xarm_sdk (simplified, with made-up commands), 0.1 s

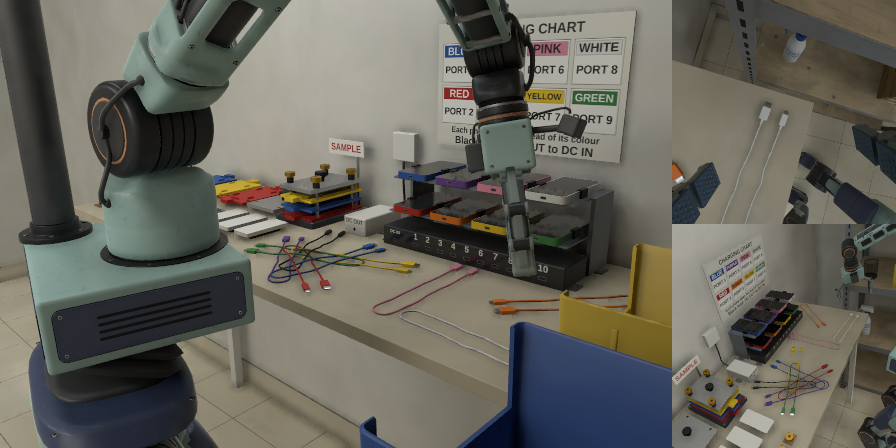R 432 -196 146, -2 -26 -96, -69 -69 21, 138. Base. Camera -117 -689 417, 47 84 -28, 87 -50 -3
arm.set_servo_cartesian([432.0, -196.0, 145.7, 168.0, -9.6, -42.9])
arm.set_gripper_position(850)
base.move(0.0, 0.0, 0.0)

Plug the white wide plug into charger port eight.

arm.set_servo_cartesian([449.8, -208.6, 150.0, 174.8, -14.4, -49.8])
base.move(-0.1, 0.1, 0.0)
